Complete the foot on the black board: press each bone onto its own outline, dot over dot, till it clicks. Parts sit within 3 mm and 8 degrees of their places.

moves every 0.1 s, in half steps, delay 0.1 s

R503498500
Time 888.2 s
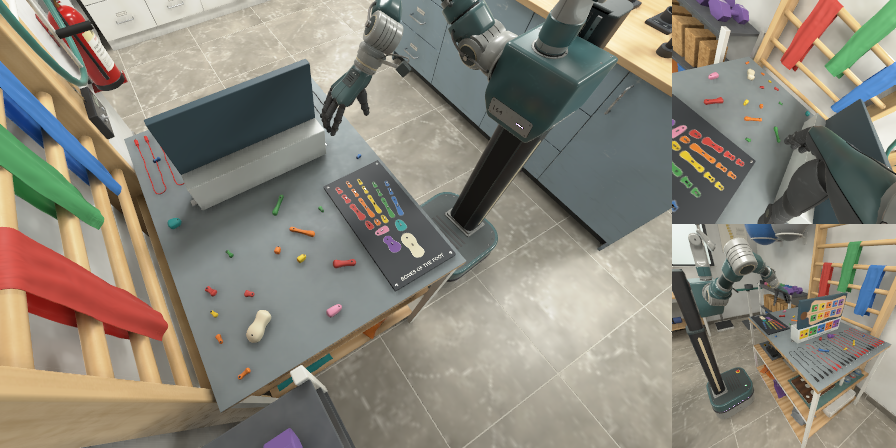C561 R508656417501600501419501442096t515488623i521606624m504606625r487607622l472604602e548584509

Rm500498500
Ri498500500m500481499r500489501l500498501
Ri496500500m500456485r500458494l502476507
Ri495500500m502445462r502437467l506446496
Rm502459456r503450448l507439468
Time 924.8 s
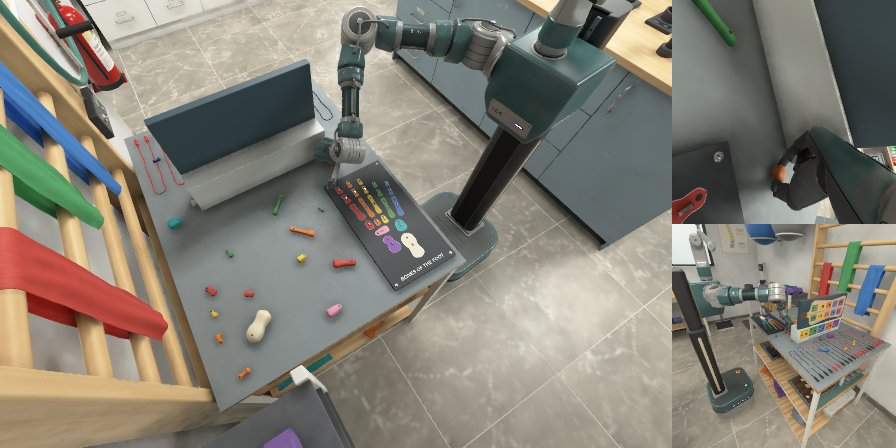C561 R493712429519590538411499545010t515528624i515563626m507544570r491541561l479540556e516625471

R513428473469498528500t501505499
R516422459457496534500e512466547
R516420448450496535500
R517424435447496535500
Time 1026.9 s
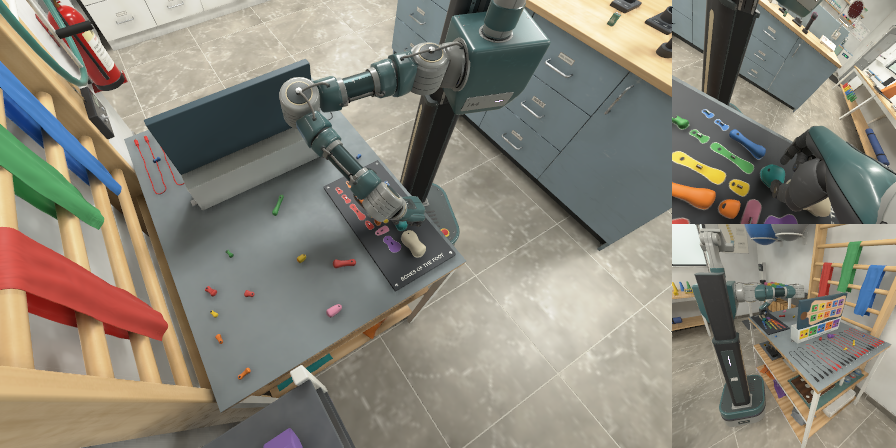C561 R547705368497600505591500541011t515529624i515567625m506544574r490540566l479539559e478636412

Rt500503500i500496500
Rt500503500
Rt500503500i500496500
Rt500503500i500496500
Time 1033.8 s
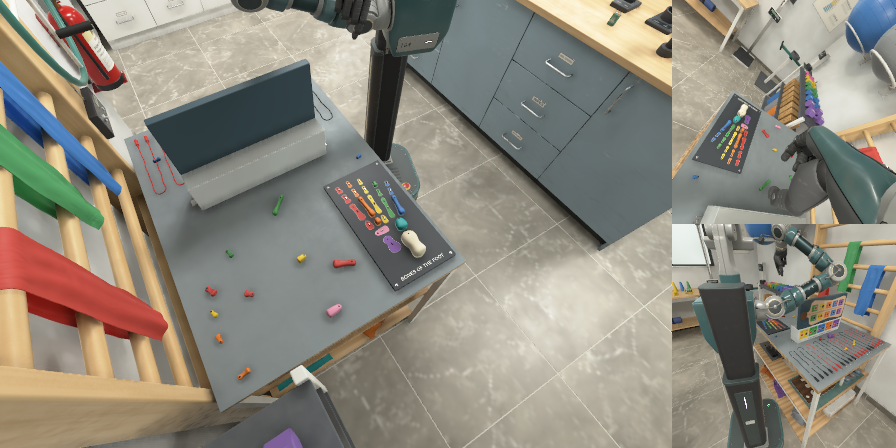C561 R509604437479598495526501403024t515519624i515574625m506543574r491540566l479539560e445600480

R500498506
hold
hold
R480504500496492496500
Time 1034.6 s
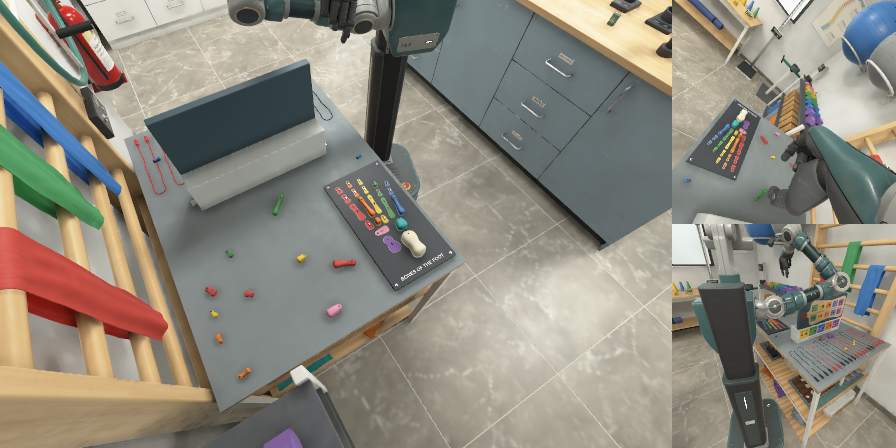C561 R499607436488598486537492407024t515519624i515574625m506543574r491540566l479539560e438615486

R375538508479478473500e485650582
R375546516483492477500e499626591
R380550526487508484500
R385552535492520491500
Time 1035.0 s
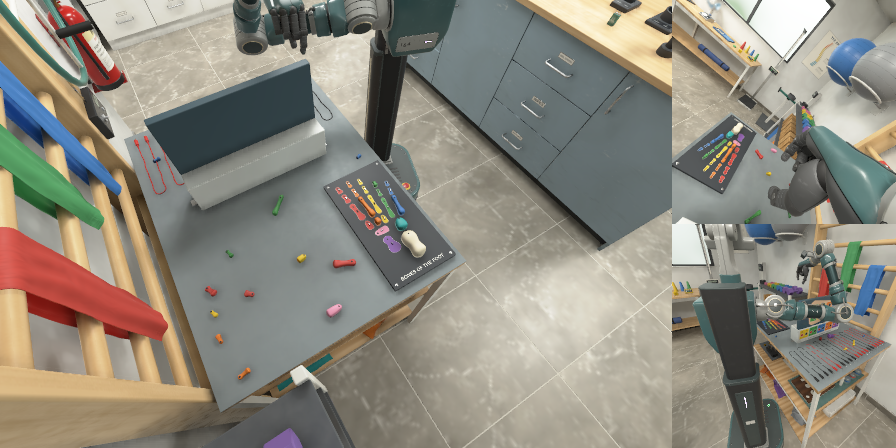C561 R474615436510595472547471417024t515519624i515574625m506543574r491540566l479539560e434646502

R388552537497530497500
R387550539503536503500e518544561
R385544540507538507500
R388542537511534511500
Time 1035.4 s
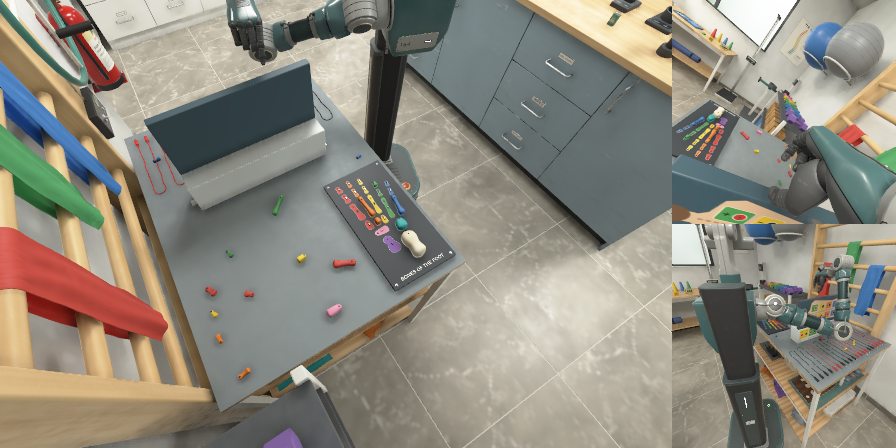C561 R445627444506594467526467409024t515519624i515574625m506543574r491540566l479539560e439662520

R391548529515528516500
R402570515518518516500e511500551
R419592504517510514500e515508550
R438610494515502513500e518520538
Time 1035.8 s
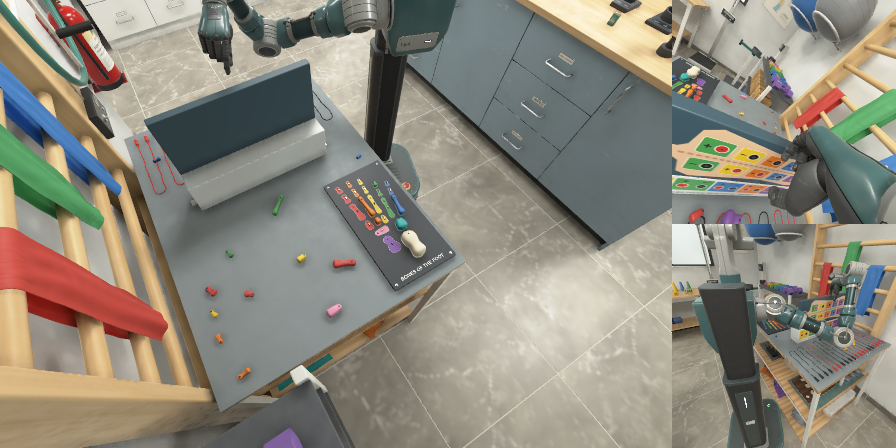C561 R424638449493597476512477403024t515519624i515574625m506543574r491540566l479539560e440662527

R453620484514498511500e518526527
R463626480513494510500e518528521
R472628480511492509500e517526514
R478628477510492507500e516524507
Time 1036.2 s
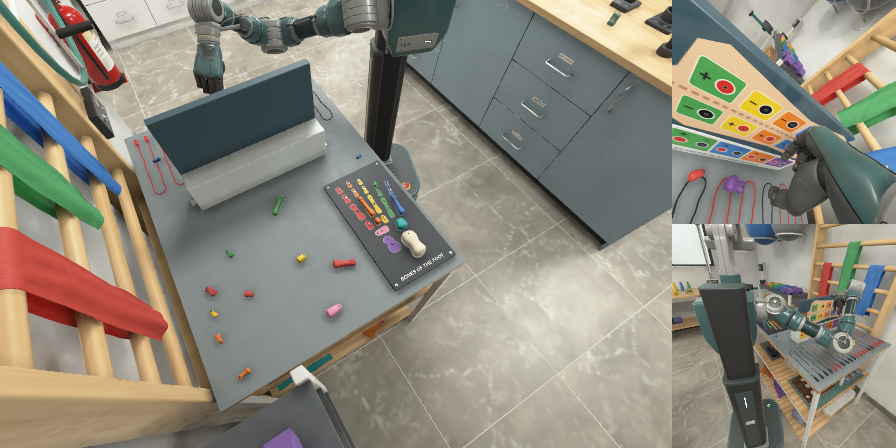C561 R412664447485598487515489402024t515519624i515574625m506543574r491540566l479539560e444667534

R482626476508490506500e513522501
R486616477508490506500e510520496
R489604480506492506500e506518492
R493582484504492504500e504516490
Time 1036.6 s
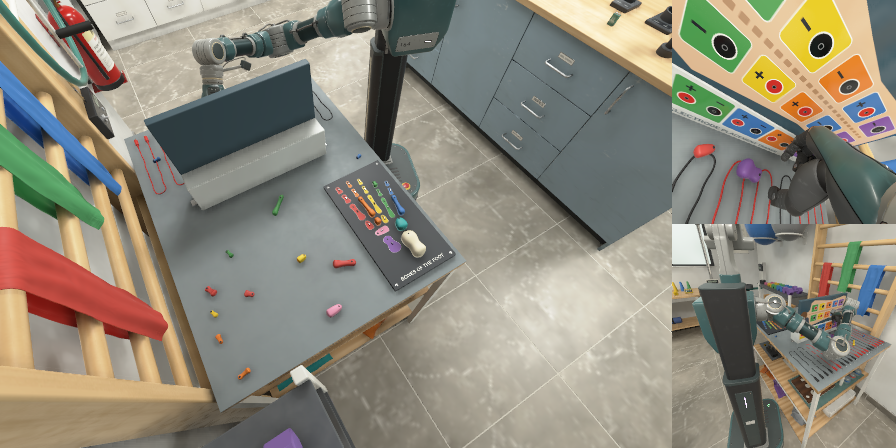C561 R407691443482598493522497402024t515519624i515574625m506543574r491540566l479539560e447672535

R496564490504494504500e503512489
R499534493
hold
R503498500
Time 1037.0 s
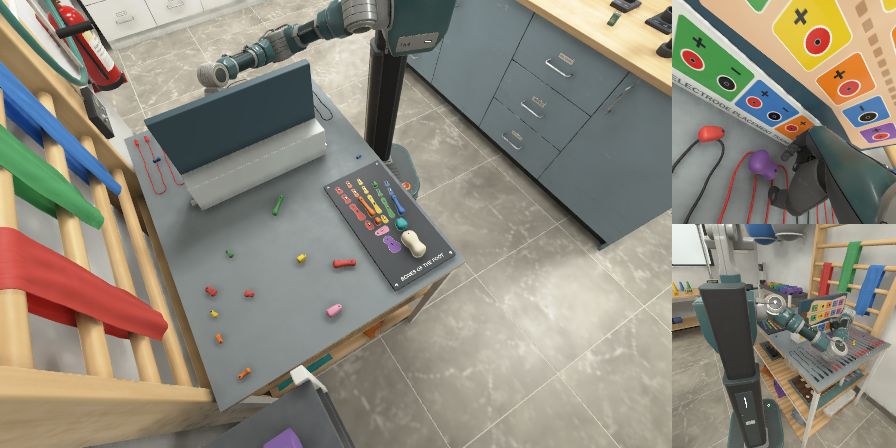C561 R405705441479598495526500403024t515519624i515574625m506543574r491540566l479539560e448675533

hold
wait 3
R503498497
hold
hold
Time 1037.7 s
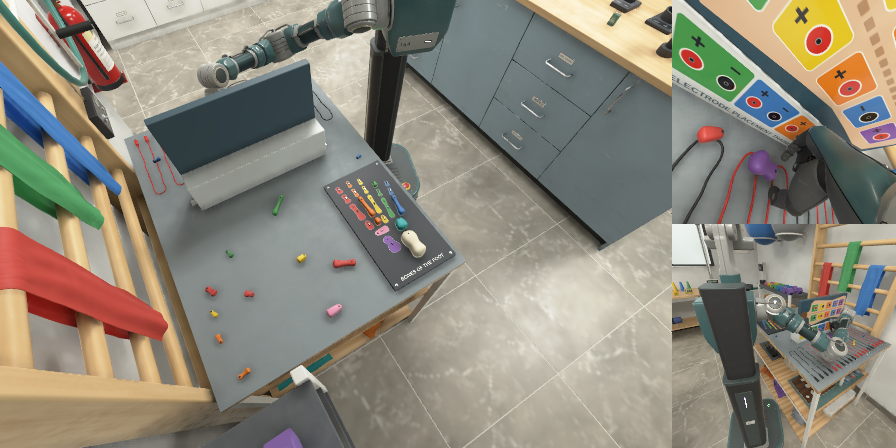C561 R405705440479598495526500403024t515519624i515574625m506543574r491540566l479539560e448675533

hold
R510514493500498500500
R516528487501498499500
R513534490501498499500
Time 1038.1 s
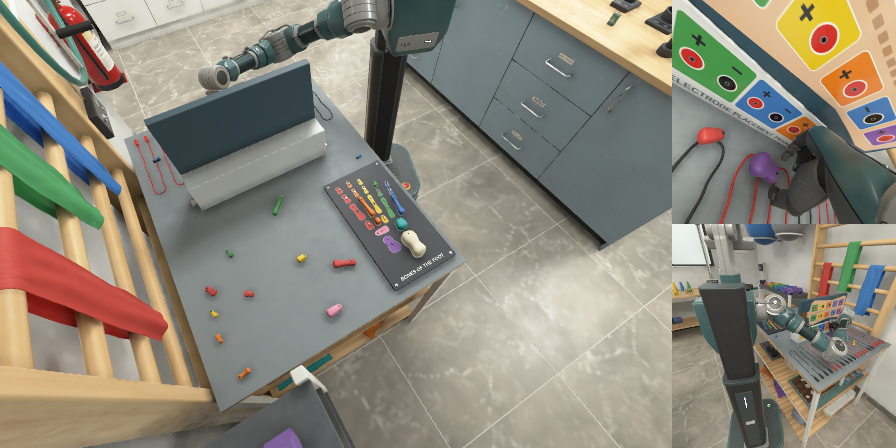C561 R406707439480598494527500404024t515519624i515574625m506543574r491540566l479539560e448675533

R506532497
R503524500
R501512501t500503500i500497500
R503504500t500505500i500495500
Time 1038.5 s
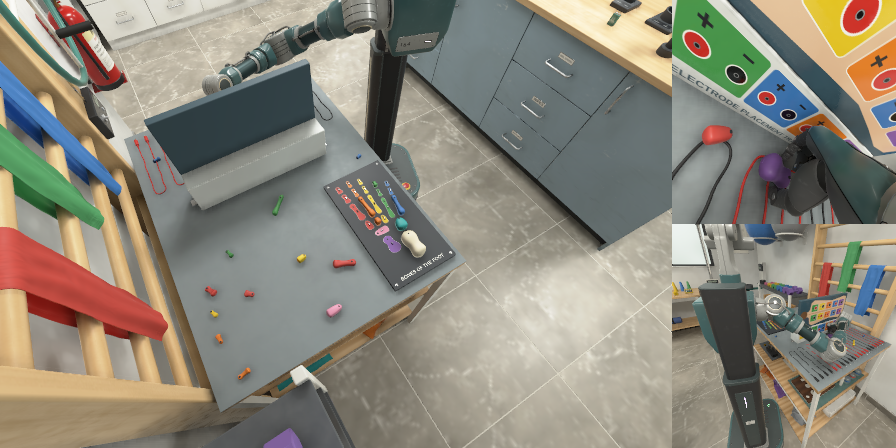C561 R407713438480598495527501404024t515519624i515574625m506543574r491540566l479539560e449676533

R503502500i500495500
Rt500504500i500495500
Rt500504500i500495500
Rt500504500i500495500
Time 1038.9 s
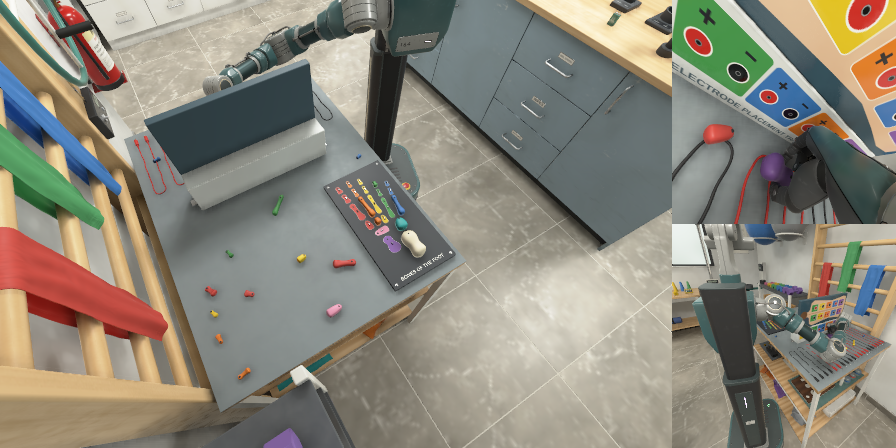C561 R407714438480598495527500404016t515525624i515568626m506543574r491540566l479539560e449676533

Rt500501499i500498499
Rt501506499i501493498m500500499r500500499l500500499
Rt501509498i501490497m500500497r500500497l500500497
Rt501510498
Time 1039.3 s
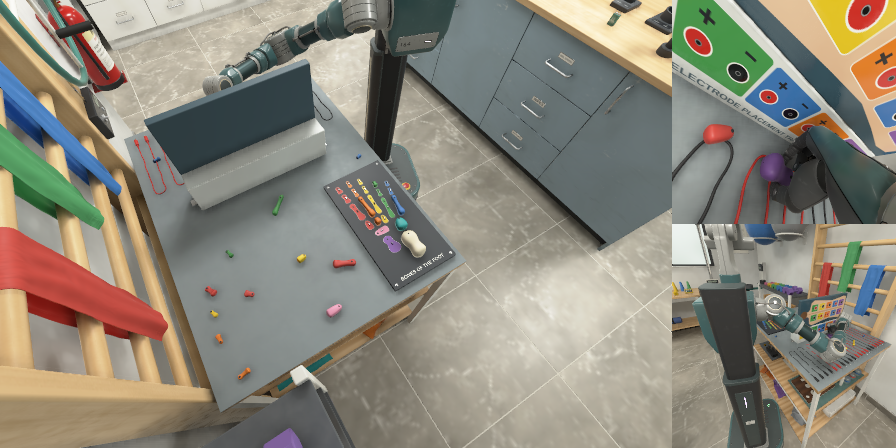C561 R407714438480598495527500404014t515526624i515566625m506543573r491540564l479539559e449676533

Rt500511498i501490498m500500497r500500497l501500497
R501494501m500500497r499500497l501501497
R501476501i502489497m500500497e499500496
R500452503497498500500t501511497m500500497r500500497l500500498
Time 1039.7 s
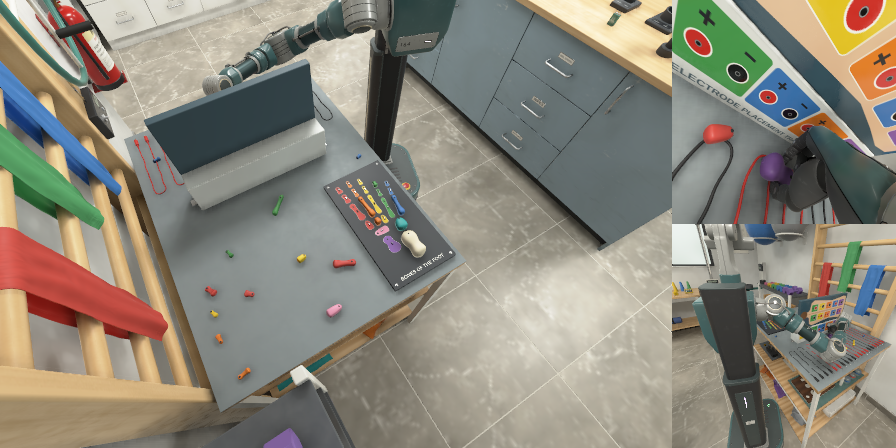C561 R407713439480598495527500404013t515526624i515566625m507543569r490540561l479540555e449676533

R496426504494494500500m500500497r500501497l500500498
R493406507494490500500t501512497i501489497m500500497l500500498e483476491
R493388507493488501500t501513497i501488497m500500497r500501498l500501498e479472484
R493376507492486500500t502515496i502486496r500501498e476466479
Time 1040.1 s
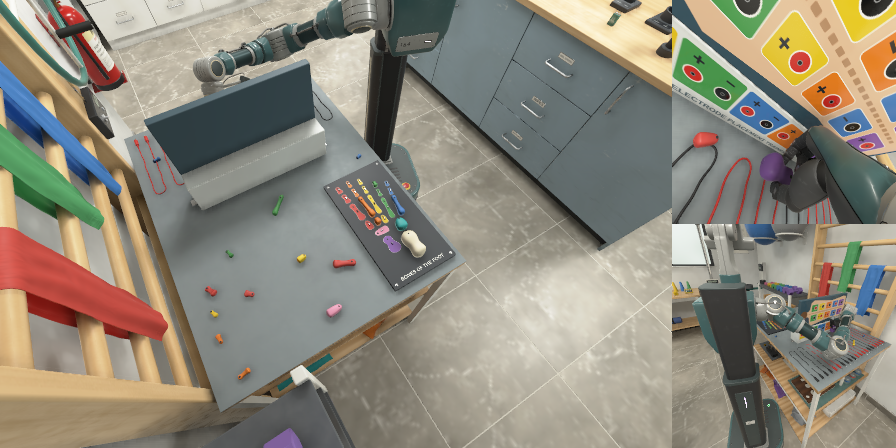C561 R406696439481598490532497405013t515526624i515566625m507544566r490541558l479540553e447673532

R496372504492484500500t502516495i503484495m500501498l500501499e473462473
R500372503492484500500t502517495r499501499l500501499e472458466
R504372501492482500500i502483495m500501499r499501499e473456462
R513370499490480499500e473452456
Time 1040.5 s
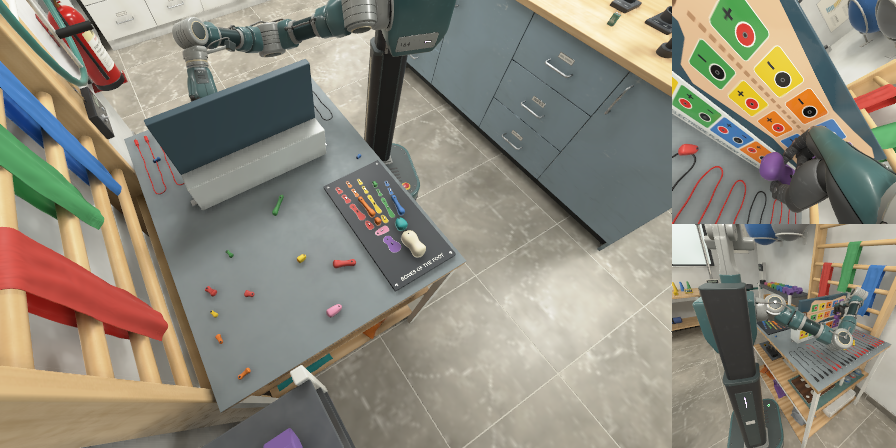C561 R405668440482597481543490410013t515527624i516566625m507544563r490542556l478541551e441666527

R523374492490478499500e473450450
R534378486492476500500e476448448
R551388478492474500500e481450446
R568400469492474500500e486454449
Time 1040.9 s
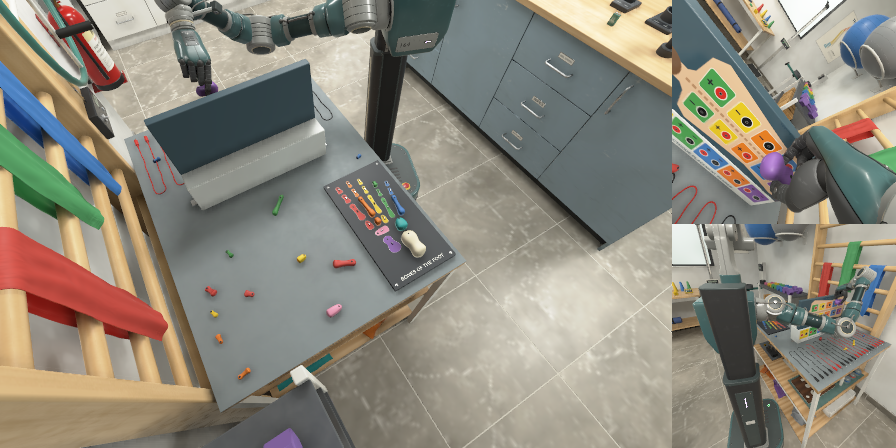C561 R410641438487595471558484420013t515527624i515566625m507545563r490542556l478541551e436655517

R588422461494476500500e492466458
R605442453496480501500
R612460448497486503500
R616470447499492501500
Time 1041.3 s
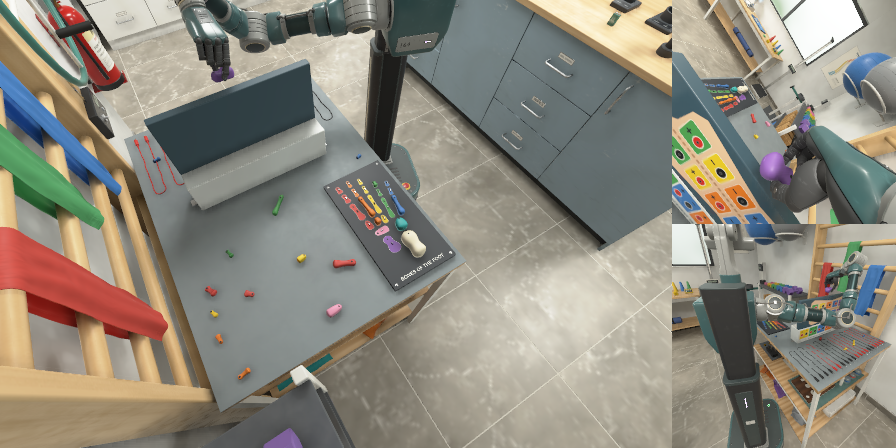C561 R430626428491593466570481431013t515527624i515566625m507545563r490542556l478541551e434647508

R618474448501500501500
R619476447503508503500
R619478447506516503500
R619480444506524503500
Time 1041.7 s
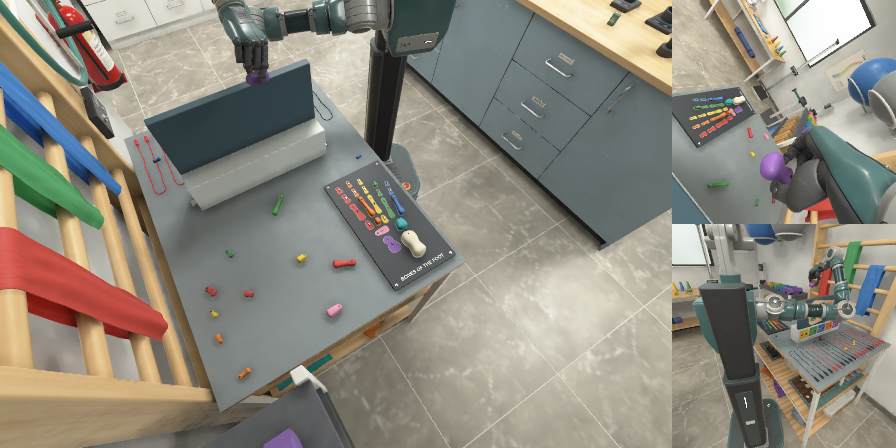C561 R455621417488594468569484429013t515527624i515566625m507545563r490542556l478541551e433640502

R621484443506534503500
R621486443507540501500
R618490440508548500500e530424411
R616496439509554497500e546416404
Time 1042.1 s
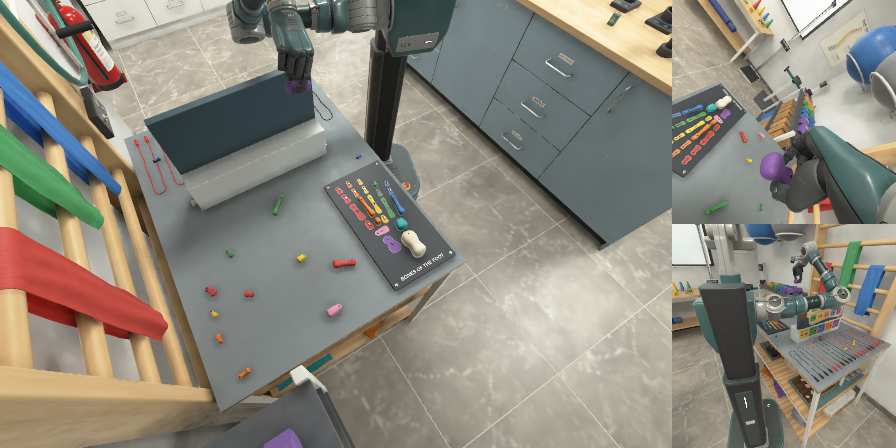C561 R480618405479595478549490413013t515527624i515566625m507545563r490542556l478541551e436627487

R615502437507560496500t500516496r500501500e563414399
R612512434507562496500
R606528431506564494500
R598546431503564494500
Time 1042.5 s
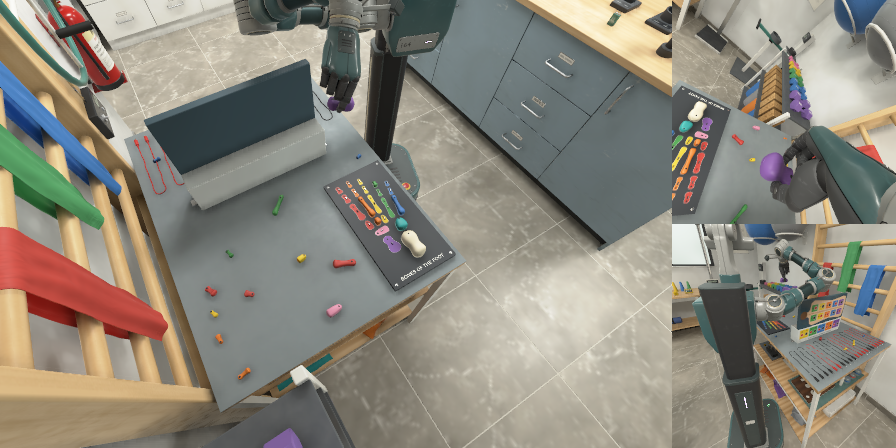C561 R504620391474597494506496400013t515527624i515565625m507545563r490543556l478541551e450608464

R585566435503560494500
R574582438503554494500e592494423
R561594442501548496500e580512435
R553600448499542496500e575528440
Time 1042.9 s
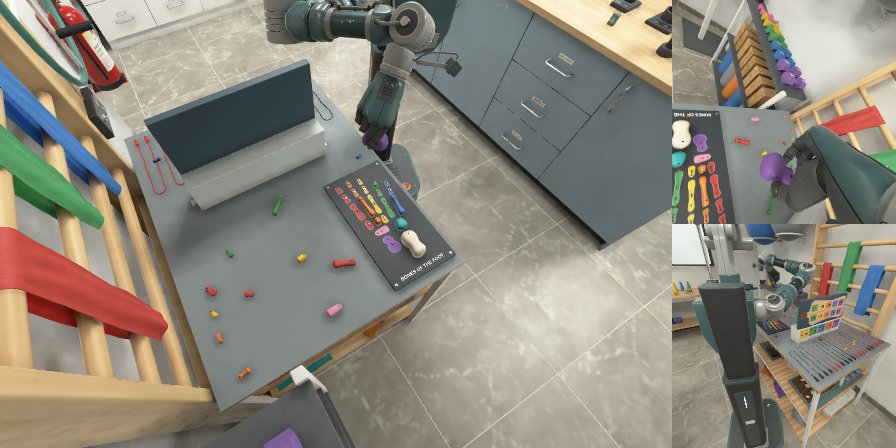C561 R524638375479597509460499409013t514527624i515565625m507545563r490543556l478541551e476603441

R546608452499536496500e568540447
R538612454500532497500e565546452
R531614458499530499500e562552458
R529616461499526499500e560560464
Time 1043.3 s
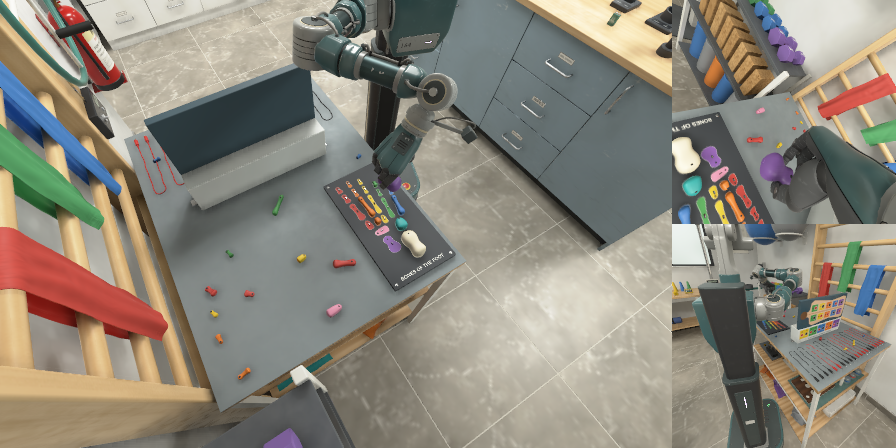C561 R531659366483598513440500420013t514527624i515565625m507545563r490543556l478541551e487610433

R524618462499522499500e557566469
R520616463499520499500e558566473
R517608469499518499500e557560481
R513594476499514499500
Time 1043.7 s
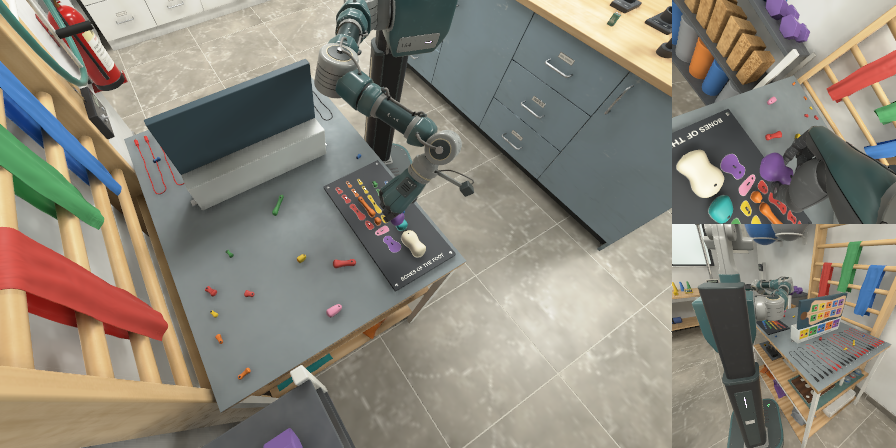C561 R536685358486598516427501431013t514527624i515565625m507545563r490543556l478541551e500623426

R510578482499512499500
R507562484499508499500
R506534492
hold
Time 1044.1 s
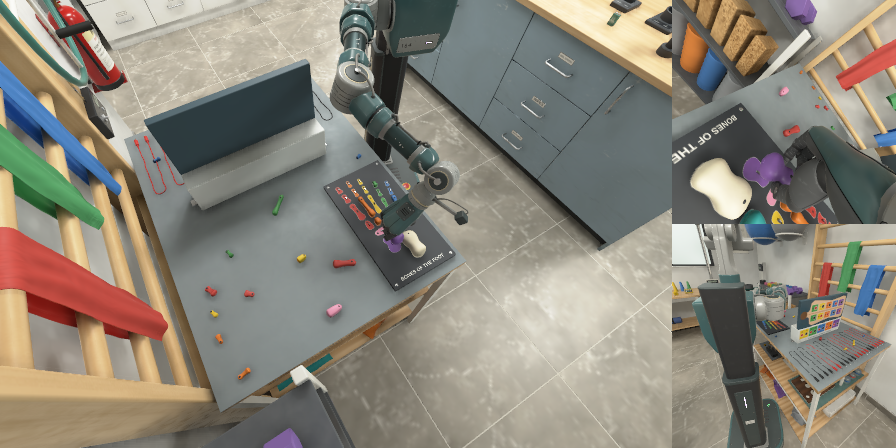C561 R538702353489598516422501437013t514527624i515565625m507545563r490543556l478541551e510635424

Rt502517495
hold
hold
hold
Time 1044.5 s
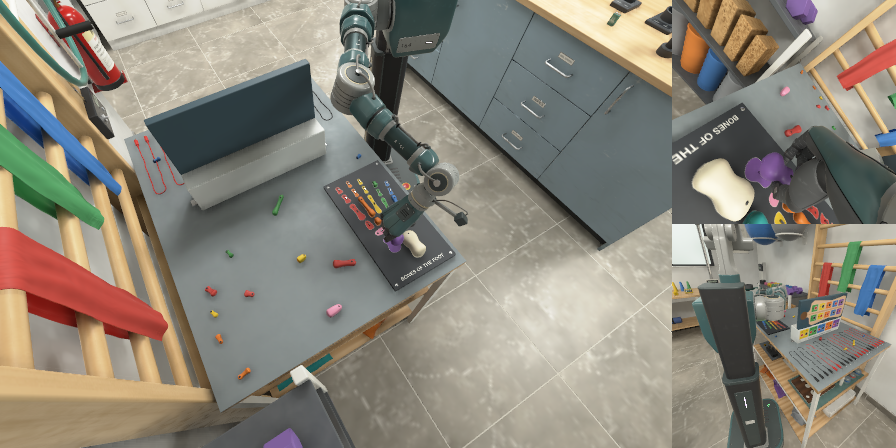C561 R538702353489598516422501437013t515527624i515566625m507545563r490543556l478541551e510635424

hold
R501498504
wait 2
R500498503
hold
R501506501497502500500
R503520500494502500500
R501532501494502500500
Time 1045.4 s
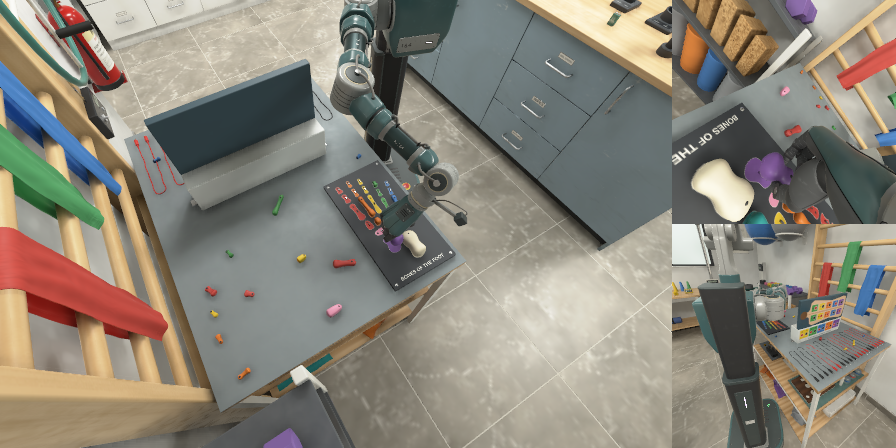C561 R538703353489598515422501438013t515527624i515566625m507545563r490543556l478541551e510636424

R501534501
R500528503
R499518504
R497510506
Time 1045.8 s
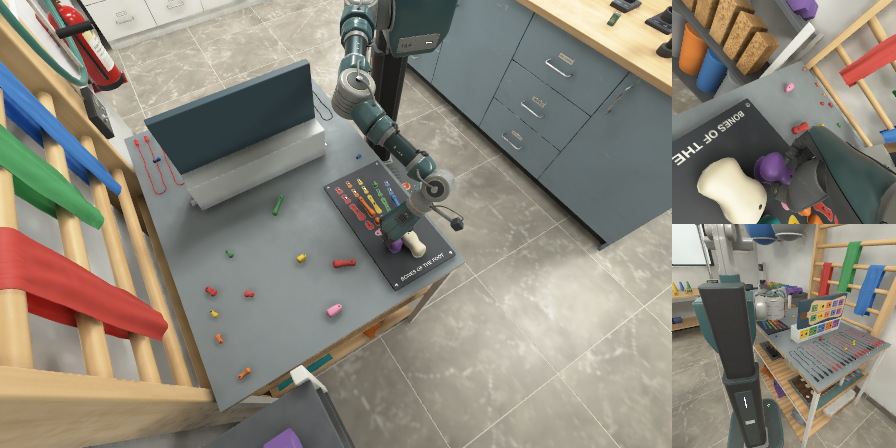C561 R538709353489599513421500438013t515527624i515566625m507545563r490543556l478541551e510639424

R500510506
R500510503
R500510503
hold
